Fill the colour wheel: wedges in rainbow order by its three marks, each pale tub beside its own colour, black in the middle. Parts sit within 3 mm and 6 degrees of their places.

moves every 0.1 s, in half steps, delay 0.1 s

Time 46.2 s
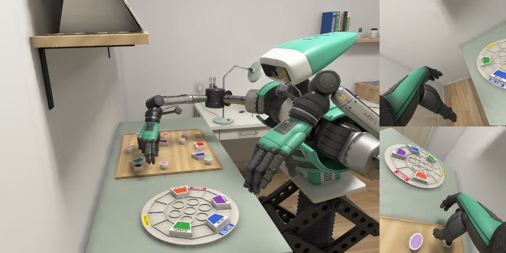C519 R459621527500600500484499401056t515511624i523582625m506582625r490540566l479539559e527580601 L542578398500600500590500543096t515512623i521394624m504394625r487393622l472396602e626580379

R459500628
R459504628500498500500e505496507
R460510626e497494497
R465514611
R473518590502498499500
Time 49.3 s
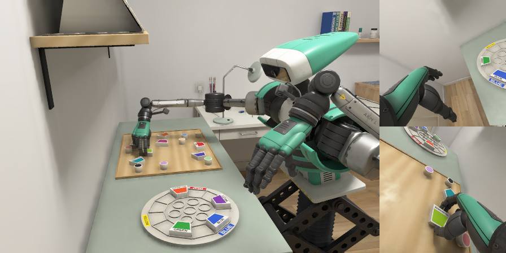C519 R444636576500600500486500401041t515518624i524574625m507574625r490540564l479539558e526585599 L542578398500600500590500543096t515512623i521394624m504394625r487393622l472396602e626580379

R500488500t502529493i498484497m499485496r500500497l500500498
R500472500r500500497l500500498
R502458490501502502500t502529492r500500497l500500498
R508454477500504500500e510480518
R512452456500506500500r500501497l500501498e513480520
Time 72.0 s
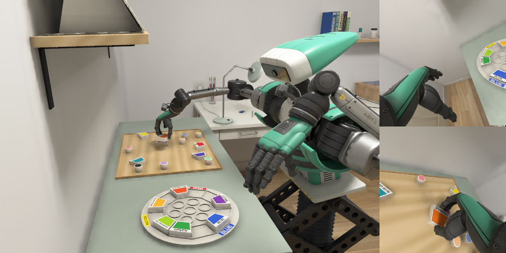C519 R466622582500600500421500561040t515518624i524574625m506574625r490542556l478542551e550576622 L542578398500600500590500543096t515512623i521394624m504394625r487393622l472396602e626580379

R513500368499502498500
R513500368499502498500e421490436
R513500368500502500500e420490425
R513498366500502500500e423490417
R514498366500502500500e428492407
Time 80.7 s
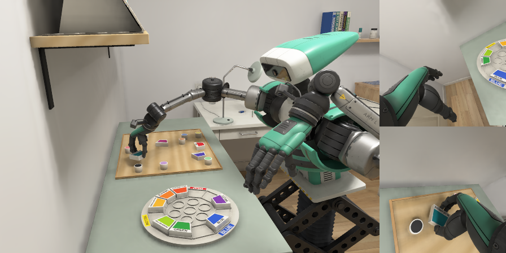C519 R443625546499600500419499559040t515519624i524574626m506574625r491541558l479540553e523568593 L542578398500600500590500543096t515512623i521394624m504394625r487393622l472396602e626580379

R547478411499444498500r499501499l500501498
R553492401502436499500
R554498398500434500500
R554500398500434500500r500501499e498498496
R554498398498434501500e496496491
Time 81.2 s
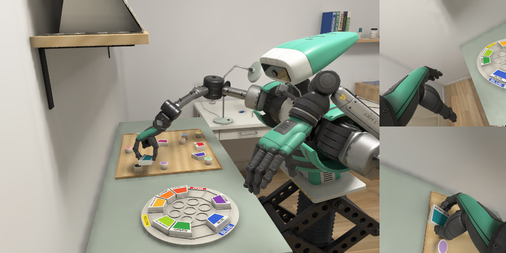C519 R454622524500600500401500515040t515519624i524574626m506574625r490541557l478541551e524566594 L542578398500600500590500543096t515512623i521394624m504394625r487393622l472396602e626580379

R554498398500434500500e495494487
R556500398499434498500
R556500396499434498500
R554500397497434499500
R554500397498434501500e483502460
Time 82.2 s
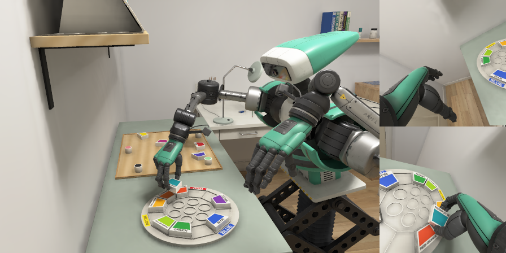C519 R483622470500600501452501412040t515519624i524574626m506574625r490542556l478541551e516569573 L542579398500600500590500543096t515512623i521394624m504394625r487393622l472396602e627580379

R554498398498434501500
R554498398500434500500
R553504401500436500500
R549514407498440501500
R543518418498448501500
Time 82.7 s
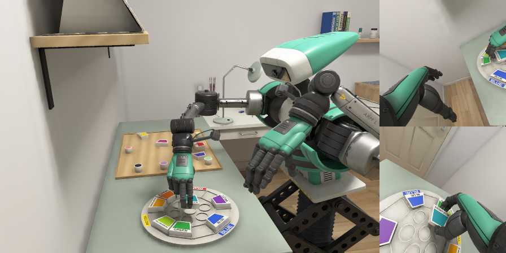C519 R495623447500600501501501400040t515519624i524574626m506574625r490542556l478541551e514575554 L542578398500600500590500543096t515512623i521394624m504394625r487393622l472396602e626580379

R535516435498458501500
R525516452498468501500e515514439
R516518471498480501500
R509514485500490500500
R505506496500496500500
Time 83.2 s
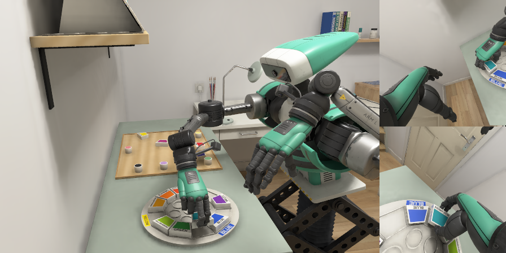C519 R503628433500600500531500405040t515519624i524574626m506574625r490542556l478541551e517581535 L542579398500600500590500543096t515512623i521394624m504394625r487393622l472396602e626580379

R500500500
hold
hold
R500504500
R498510501500502500500
R499520503
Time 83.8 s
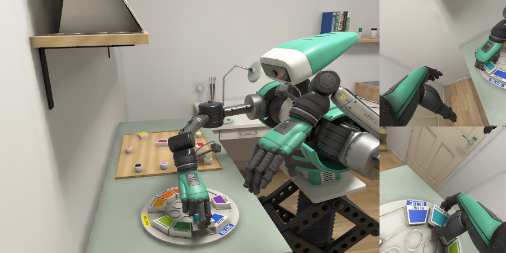C519 R503629433500600500531500405040t515519624i524574626m506574625r490542556l478541551e517582534 L542579398500600500590500543096t515512623i521394624m504394625r487393622l472396602e626580379

R501528502
R503528501t501529492r500501500
R500522500
hold
R500504500
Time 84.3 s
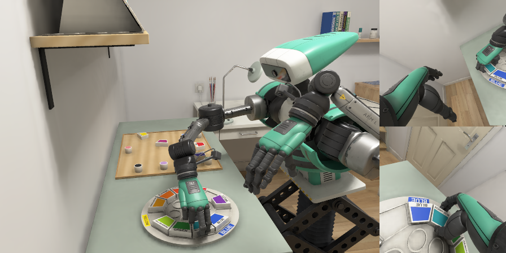C519 R503635433500600500530500405040t514519624i523574626m506574625r490543556l478541551e518585535 L542578398500600500590500543096t515512623i521394624m504394625r487393622l472396602e626580379

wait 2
R500504500t502522495i499488498m500489497
R500506500t500508499i500496499m500496499
Rt500499500i500501500m500501500
R500504500t500499500
R500496500t500499500i500502500m500502500
R501486502t500498500i500502500m500502500
R501468502t500495500i500506500m500505500r500499501l500499501
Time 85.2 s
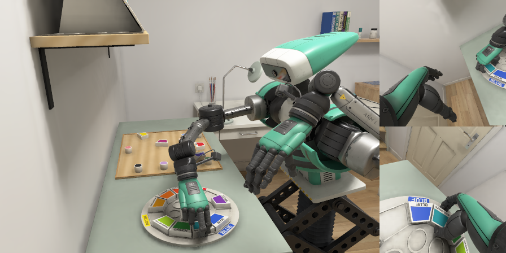C519 R503635433500600500530500405045t514516624i524576626m506576625r490543556l478541551e518585535 L542579398500600500590500543096t515512623i521394624m504394625r487393622l472396602e626580379

R500454504t500494500i500506500m500506500r500498504l501498503
R496450515t501497500m500504500r500499503l500498505e494470516
R492454532500502500500r500499507
R485462556500504500500r500499505l500500502
R480470580500506500500r500499505l501500502
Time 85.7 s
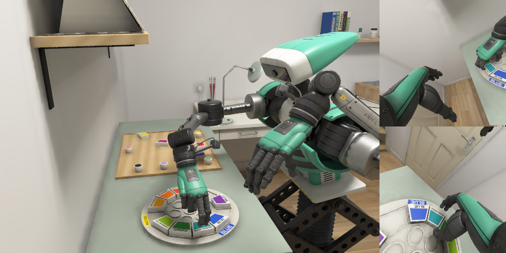C519 R502624437500600500530500404056t515511624i524582626m506582625r490541563l478539556e515579541 L542579398500600500590500543096t515512623i521394624m504394625r487393622l472396602e626580379

R473482605500508500500
R469492622500508500500l500500502e493498616
R467500632502508499500l500500502e502500621
R468500633502508499500e511502617
R468502633501508497500e520506613
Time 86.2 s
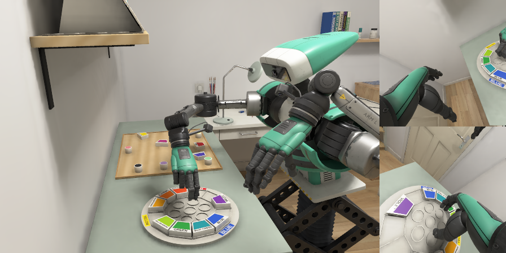C519 R494621466499600500523500403056t515511624i524582626m506582625r490540566l479539559e514579570 L542579398500600500590500543096t515512623i521394624m504394625r487393622l472396602e626580379

R465500632501508497500l500500501e528504607
R465500632502508499500e533504599
R466502634502508499500e541506596
R466500634502508499500e547504589
R466500634500510500500e550504581
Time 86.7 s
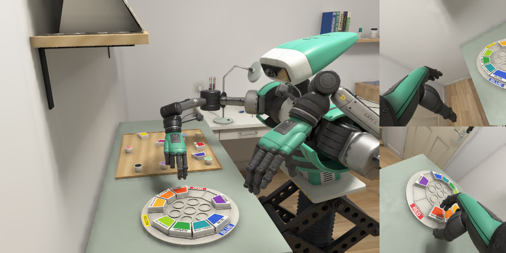C519 R487621496499600500516500401056t515511624i524582626m506582625r490540566l478539560e521580591 L542579398500600500590500543096t515512623i521394624m504394625r487393622l472396602e626580379

R467500632500510500500e550502572
R467502632502508499500e547500560
R467500632501508497500e546498552
R465498632502508499500
R466500634502510499500
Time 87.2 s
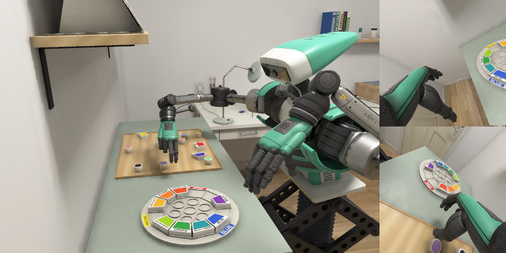C519 R479621529500600500509500400056t515511624i524582626m506582625r490540566l478539560e534580609 L542578398500600500590500543096t515512623i521394624m504394625r487393622l472396602e626580379

R467500632500508500500
R467500632500508500500
R467500632502508499500e523490518
R467500632502510499500
R466500630500510500500
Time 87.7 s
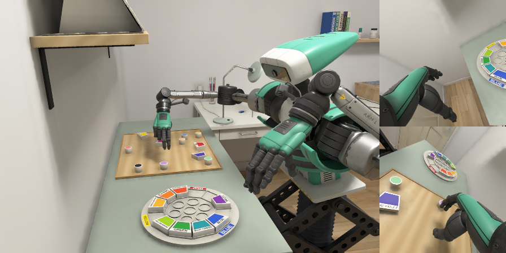C519 R470621563500600500501500400056t515511624i524582626m506582625r490540566l478539560e543580617 L542578398500600500590500543096t515512623i521394624m504394625r487393622l472396602e626580379

R467504632500510500500
R468508629502508499500
R472514612503506501500
R476520591503506501500
R483524566
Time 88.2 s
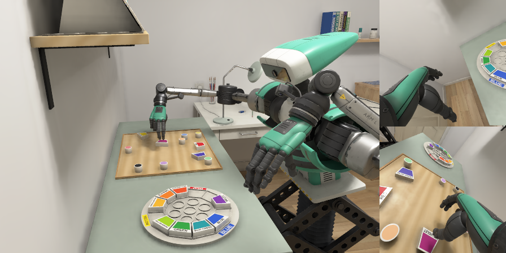C519 R462623597500600499493499400056t515511624i524582626m506582625r490540566l478539560e541581615 L542578398500600500590500543096t515512623i521394624m504394625r487393622l472396602e626580379

R487522547502504499500
R493514525
R497506508
hold
hold
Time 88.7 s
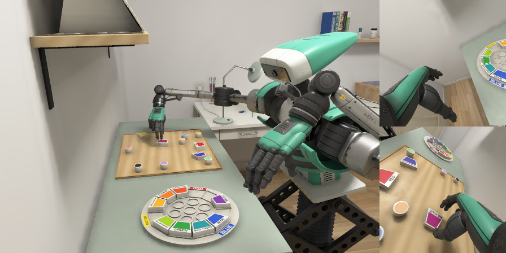C519 R460627606500600500491500400056t515511624i524582626m506582625r490540566l478539560e538582613 L542578398500600500590500543096t515512623i521394624m504394625r487393622l472396602e626580379

hold
R500512500
R500524500
R502534499
R500534500e502504499
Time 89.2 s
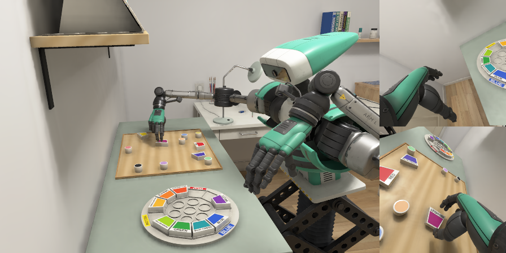C519 R460631605500600500490500400056t515511624i524582626m506582625r490540566l478539560e538583613 L542579398500600500590500543096t515512623i521394624m504394625r487393622l472396602e626580379

R500530500
R500520500
R502512499
R500504500
hold
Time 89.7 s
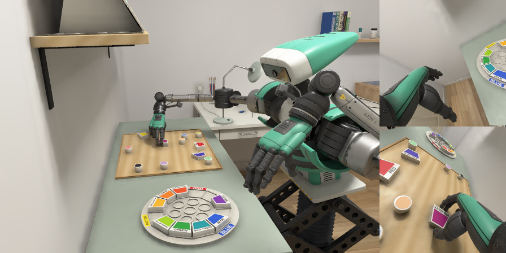C519 R460636605500600500491500400056t515511624i524582626m506582625r490540566l478539560e538584613 L542579398500600500590500543096t515512623i521394624m504394625r487393622l472396602e626580379

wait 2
Rt500505500i500495500m500495500
hold
Rt500505500i500495500m500495500
Rt500504500i500494500m500495500
Rt500504500i500494500m500495500
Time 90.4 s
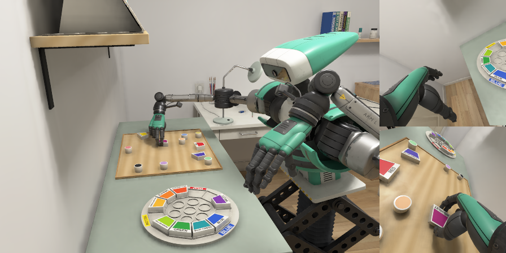C519 R460636605500600500491500400045t515516625i524576626m506576626r490540566l478539560e538584613 L542578398500600500590500543096t515512623i521394624m504394625r487393622l472396602e626580379

Rt500499500i500497500m500499500
Rt501511499i499496499m500496499r500500499l500500499
Rt501522496i499491498m500491497r500500497l501500497
Rt502530492i499487497m500487496
Ri499486496m499487495r500500497l501501497
R500490500t503529492i498484496m499484495r500500497
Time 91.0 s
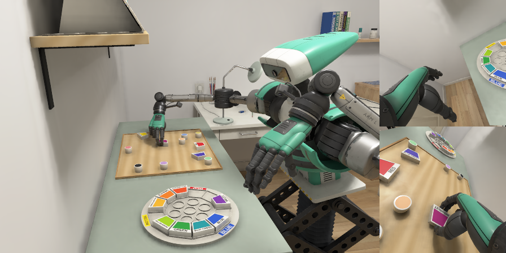C519 R460636606500600500490500400040t515519624i524574626m507574625r490540563l479539557e538584613 L542578398500600500590500543096t515512623i521394624m504394625r487393622l472396602e626580379

R500472500r500500497l500500498
R503458492500496500500r500500497l500500498
R511454480500488500500
R519454459500476500500t502530492m500486496r500501497l500501498
R528454438500466500500
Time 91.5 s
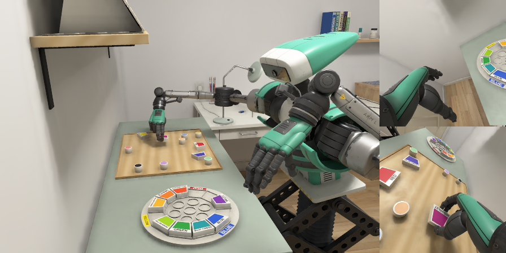C519 R461628603500600500496500400040t516518624i523573625m506573625r491540559l479540554e539582613 L542578398500600500590500543096t515512623i521394624m504394625r487393622l472396602e626580379

R536462415500454500500
R545478396500442500500r499501499l500501498
R550492383500434500500e486498488
R552498378499432498500e479498481
R551498376499432498500r500502499e471500473
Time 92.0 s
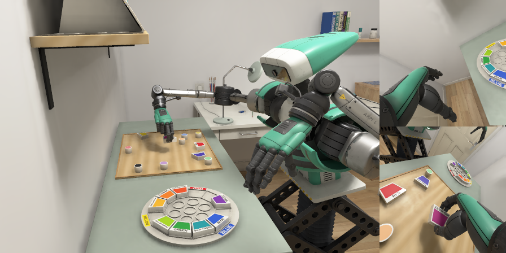C519 R472622576499600500546501411040t515518624i523573625m507574625r490541557l478542551e538580612 L542578398500600500590500543096t515512623i521394624m504394625r487393622l472396602e626580379

R554502377499432498500e464504466
R552502378499432498500e460504458
R552498378499432498500e456504449
R552500378500432500500e452504438
R553498380500432500500e453504431
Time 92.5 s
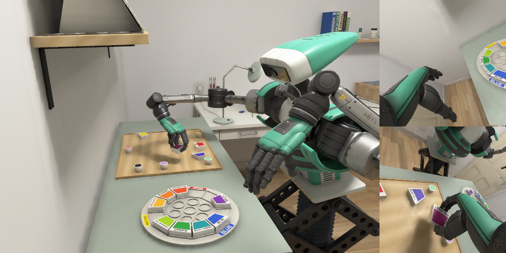C519 R485622545500600501588501453040t515518624i523573625m507574625r490543556l478542551e528581601 L542578398500600500590500543096t515512623i521394624m504394625r487393622l472396602e626580379

R553498380499432498500e450490419
R553500380499432498500e453474411
R552498378498432501500e458452403
R552498378498434501500e464444391
R553500380500434500500e472452379
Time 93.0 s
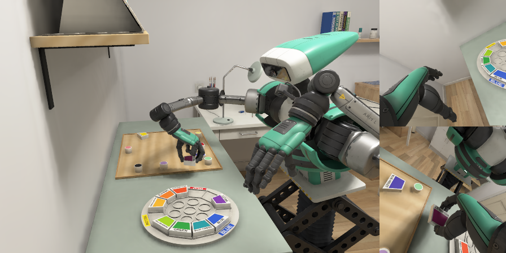C519 R497622518500600500600500506040t515518624i523573625m507574625r490543556l478542551e518576583 L541578398500600500590500543096t515512623i521394624m504394625r487393622l472396602e626580379

R553500380500434500500e483456368
R550502383500434500500e495468367
R549512390500438500500e504490372
R543518403499446498500e512506391
R536518422498456501500e514514409
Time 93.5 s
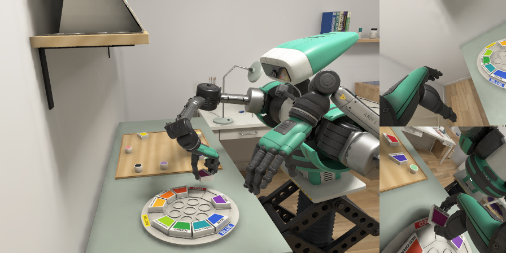C519 R510624488500600501581499558040t515518624i523573625m507574625r490543556l478542551e515567551 L542579398500600500590500543096t515512623i521394624m504394625r487393622l472396602e626580379

R524516444498468501500e514518435
R516518465498480501500
R507512482498490501500
R504508494
hold
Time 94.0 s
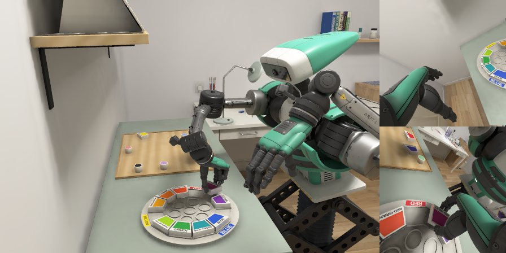C519 R515628477500600500567500574040t515518624i523573625m507574625r490543556l478542551e517571535 L542579398500600500590500543096t515512623i521394624m504394625r487393622l472396602e626580379

R500498500500500500500
R500498500
hold
hold
R499504503
R499510503
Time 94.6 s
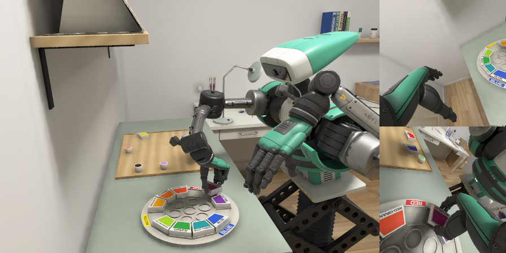C519 R514628477500600500567500574040t515518624i523573625m507574625r490543556l478542551e517571535 L542579398500600500590500543096t515512623i521394624m504394625r487393622l472396602e626580379

R499520503
R501526502
R500526500
R500522500
R500512500
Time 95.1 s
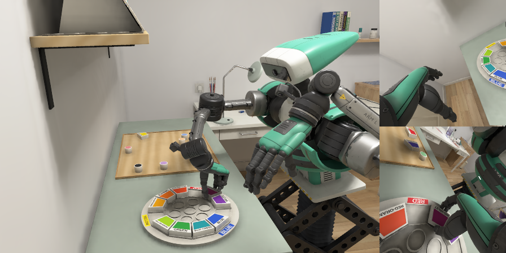C519 R514634478500600500567500574040t515518624i523573625m507574625r490543556l478542551e517575535 L542579398500600500590500543096t515512623i521394624m504394625r487393622l472396602e626580379

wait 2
R500504500t501523495i500489498m499489497
Rt500508499i500496500m500496499
Rt500499500i500501500m500501500
Rt500499500i499501500m500501500
R500496500t500499500i499502500m500502500
R500486500t500498500i500502500m500502500
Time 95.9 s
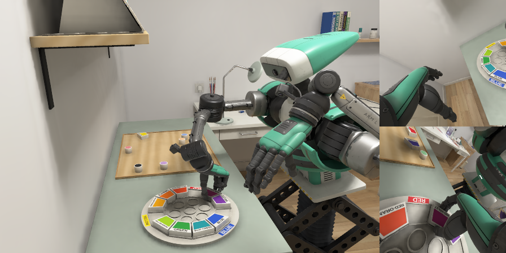C519 R514635478500600500567500574044t515516625i523575625m507575625r490543556l478542551e517575535 L542579398500600500590500543096t515512623i521394624m504394625r487393622l472396602e626580379

R501468502t500495500i500505500m500505500r500499501l500499501
R502456504t500495500i500506500m500506500r500499502
R500450515500504500500r500498506l500499504
R499454533500508500500t500499500r500499504e492470536
R498462557500514500500l501499506e490454563
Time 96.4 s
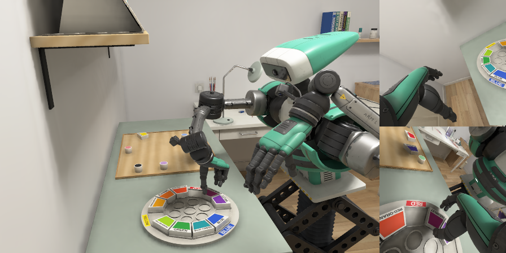C519 R514626479500600500568500573056t515511625i523582625m507582625r490541560l478540554e516570539 L542579398500600500590500543096t515512623i521394624m504394625r487393622l472396602e626580379

R499470579500522500500r500500502e492444584
R498482603500530500500l501499504e494456609
R499494620501534497500r500500502l500500502e500480633
R497500632501536497500r500500502l500500501e510492639
R497500632501536497500r500500502e523498640
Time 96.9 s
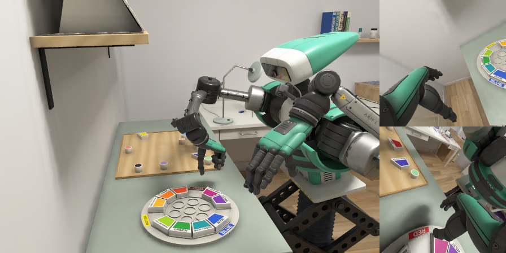C519 R514621503500600500583501556056t515511625i523582625m507582625r490541563l479539559e516562568 L542579398500600500590500543096t515512623i521394624m504394625r487393622l472396602e626580379

R497500632500538500500r500500502e536506641
R499502629502536499500e548506632
R499508616502532499500r500499501
R500514596502526499500
R499522570502520499500
